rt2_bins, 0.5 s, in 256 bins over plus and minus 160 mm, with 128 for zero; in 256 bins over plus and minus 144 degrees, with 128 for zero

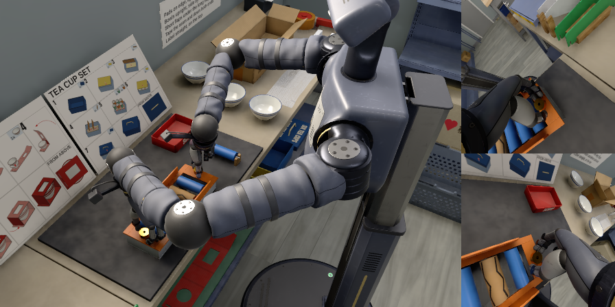R 436 -37 80, -6 20 -98, 30 -93 -21, 32, tips 15 24 124, 24 70 125, 6 70 125, -10 41 66, -21 39 59. L 521 221 80, 18 -9 -98, 87 -44 20, 32, tips 15 -24 124, 24 -70 125, 6 -70 125, -10 -40 66, -22 -39 60. Base. Camera 206 921 1055, 10 -73 -68, -99 -17 3

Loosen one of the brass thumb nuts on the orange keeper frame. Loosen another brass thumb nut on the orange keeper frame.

0 128 128 128 128 128 129 193 128 128 128 128 122 128 128 124 128 128 128 128 128 128 128 128 128 128 128 128 130 196 128 127 128 129 135 127 128 131 128 128 128 128 128 128 128 128 128 128
